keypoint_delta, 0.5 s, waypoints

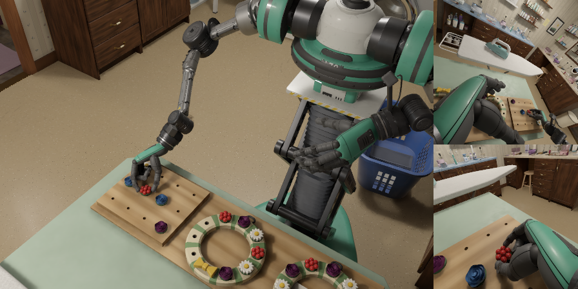R -203 978 846, 1 73 -68, -100 0 -1, 18, tips 15 23 124, 15 69 125, 7 43 74, -10 40 66, -21 39 59. L 212 647 707, -74 44 51, 51 -12 85, 96, tips 15 12 123, 21 -106 124, 4 -106 125, -13 -107 122, -28 -104 102. Camera 1021, 1 69 73, 100 -1 0

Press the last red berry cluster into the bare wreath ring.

R500487501483499498516499498t501519496i502483495m500500495r500500496l501500495 L500499501499501499499501499
